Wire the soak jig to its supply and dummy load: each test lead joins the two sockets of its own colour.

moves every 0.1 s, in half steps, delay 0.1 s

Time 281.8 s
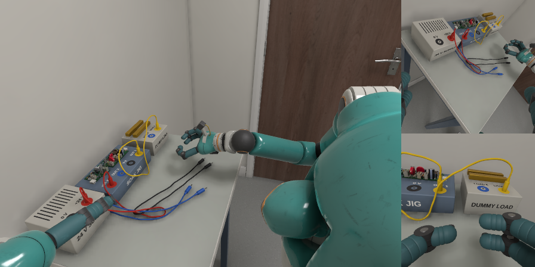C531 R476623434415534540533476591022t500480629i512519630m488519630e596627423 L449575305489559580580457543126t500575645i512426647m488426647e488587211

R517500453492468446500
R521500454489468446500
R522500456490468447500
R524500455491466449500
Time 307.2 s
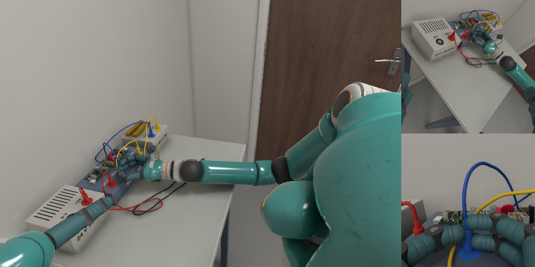C531 R429626408401501512512503599002t500489630i512507631m488510631e560632409 L449575305489559580580457543126t500575645i512426647m488426647e488587211

R500498500
R500500500t500516488i500488491m500486491
R500502500t500502497i500501497m500499497
Rt500492501i500511500m500508500
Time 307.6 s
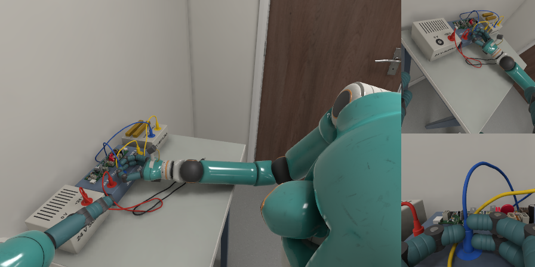C531 R429626408401501512512503599002t500489630i512507631m488510631e560632409 L448575305489559580580457543126t500575645i512426647m488426647e488587211

R501502499t500490501i500513500m500509500
R510500499t500490501m500509500
R533494500t500495500i500505501m500505500
R555482504502502496500t500499499m500501500
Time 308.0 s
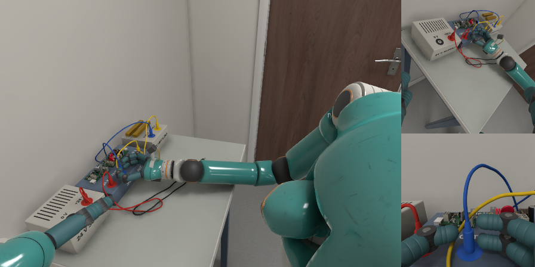C531 R429626408401501512512503599017t500482630i512516630m488517631e561632409 L449575305489559580580457543126t500575645i512426647m488426647e488587211

R575476518508504485500e560470576
R589476528516506470500t500501500
R581486530522504456500
R566494529526502445500
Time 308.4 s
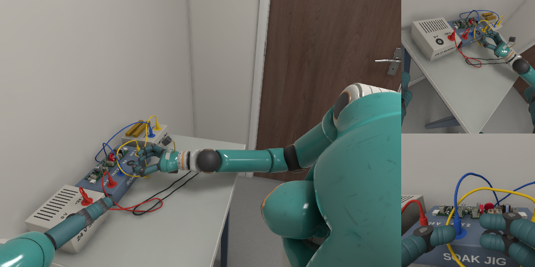C531 R442621411401508514514498599023t500479629i512519631m488519630e573626423 L449575305489559580580457543126t500575645i512426647m488426647e488587211

R559498533526498442500
R560500534526494439500e493374585
R563502537523488439500
R563502540520482439500
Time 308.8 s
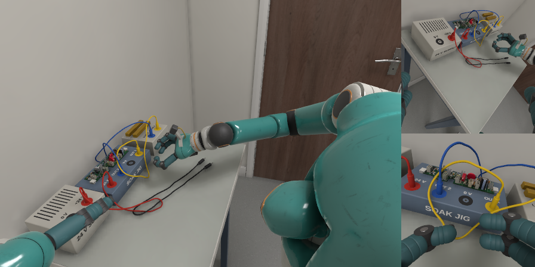C531 R459621418414546519506472596022t500479630i512519631m488519630e574602444 L448575305489559580580457543126t500575645i512426647m488426647e488587211

R561506542516476440500
R560504540512470441500
R559506539510466442500
R559506539509464444500
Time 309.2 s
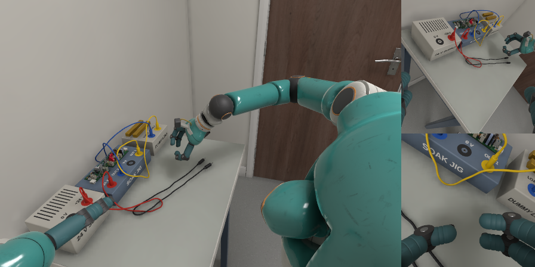C531 R473623427438577515475463589022t500479630i512519631m488519630e575578453 L448575305489559580580457543126t500575645i512426647m488426647e488587211

R556506536504460445500
R552506534502458445500
R548508530499458448500
R544512525497458452500
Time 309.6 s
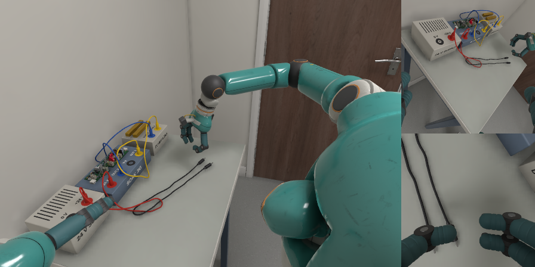C531 R486625435472596506438477575022t500479630i512519631m488519630e574567455 L449575305489559580580457543126t500575645i512426647m488426647e488587211

R537518523496468463500
R526522517498480477500
R515516508499490490500
hold
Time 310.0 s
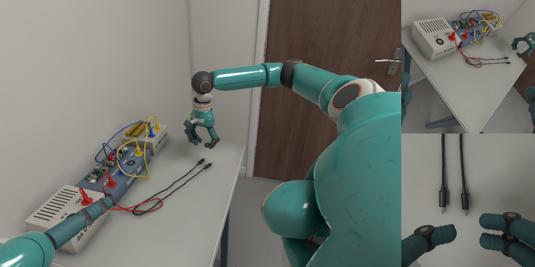C531 R495628440498600500418498558022t500479630i512519631m488519630e569568454 L448575305489559580580457543126t500575645i512426647m488426647e488587211

R500500500501500499500
hold
hold
R493512493496500496500
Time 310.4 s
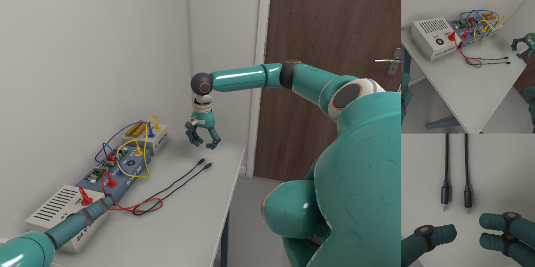C531 R495629440500600500417500556022t500479630i512519631m488519630e569568454 L449575305489559580580457543126t500575645i512426647m488426647e488587211

R485526484492500491500
R480534480488502484500
R481534485487502479500
R486540488490500482500
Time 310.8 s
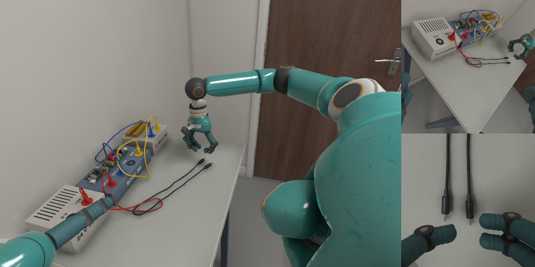C531 R493633438505600496418506556022t500479630i512519631m488519630e563573452 L449575305489559580580457543126t500575645i512426647m488426647e488587211

R492542491493500490500
R497536494
R500526497
R501518499500500500500
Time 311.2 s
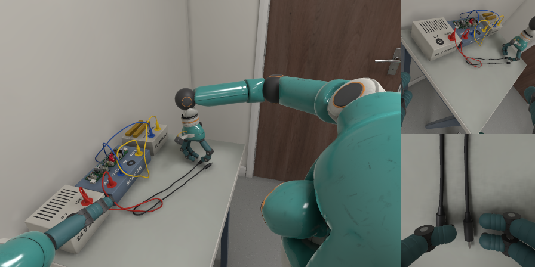C531 R491642435516598489419519556022t500479630i512519631m488519630e556579449 L448575305489559580580457543126t500575645i512426647m488426647e488587211

R501512499
R501506499
hold
hold
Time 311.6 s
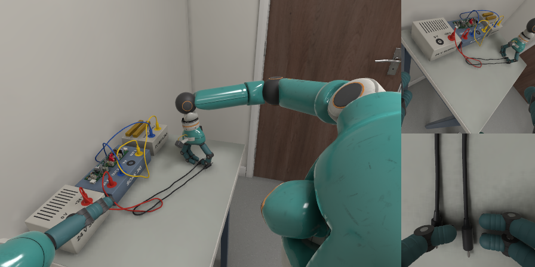C531 R491645435516598489419519556022t500479630i512519630m488519630e556580449 L449575305489559580580457543126t500575645i512426647m488426647e488587211

Rt500504500i500496500m500496500
Rt500505500i500495500m500495500
Ri500495500
Rt500504500i500495500m500495500
Rt500503500i500495500m500495500
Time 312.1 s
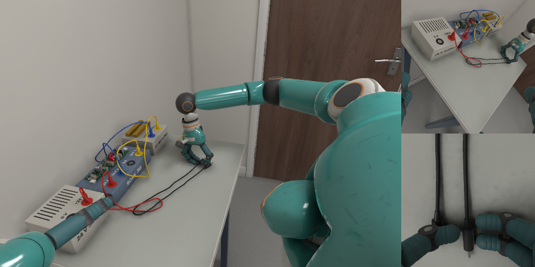C531 R491645435516598489419519556014t500484630i512515630m488515630e556580449 L448575305489559580580457543126t500575645i512426647m488426647e488587211

Rt500503500i500495500m500495500
Rt500504500i500495500m500495500
Rt500499500i500495500m500500501
Ri500498500m500501500
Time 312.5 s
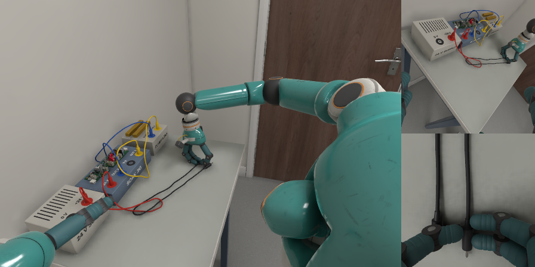C531 R492645435516598489419519556007t500486630i512510630m488511631e556580449 L449575305489559580580457543126t500575645i512426647m488426647e488587211

Rt500508494i500494496m500493496
Rt500518488i500489492m500486491
Rt500522484i500485489m500482488
Ri500484488m500482488
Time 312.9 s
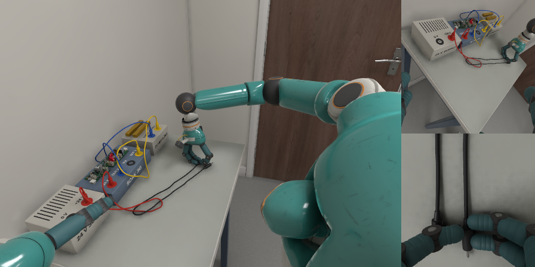C531 R491645435516598489419519556004t500487629i512508630m488510630e556580449 L448575305489559580580457543126t500575645i512426647m488426647e488587211

Rt500523482i500482487m500480487
hold
hold
R489474485500500503500
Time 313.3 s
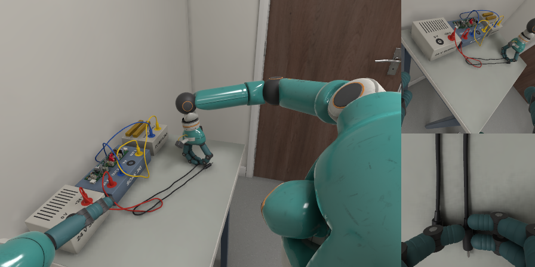C531 R491645435516598489419519556003t500488630i512508631m488510631e556580449 L449575305489559580580457543126t500575645i512426647m488426647e488587211

R477450472501504507500
R466446468503518524500
R461458471503530543500
R462472478501536552500
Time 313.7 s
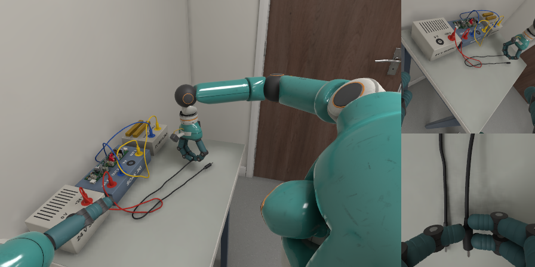C531 R485635429502599490423508563003t500488630i512508631m488510631e556577450 L448575305489559580580457543126t500575645i512426647m488426647e488587211

R461480484501538555500e560492516
R456482483498536555500
R451480482496536555500
R447478480493536555500
